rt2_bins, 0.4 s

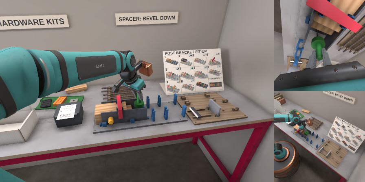R 508 136 116, 40 1 -91, -3 100 0, 19. Camera 40 -315 510, 62 62 -49, 70 -72 -2

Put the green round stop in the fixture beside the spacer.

0 128 127 124 128 128 128 255
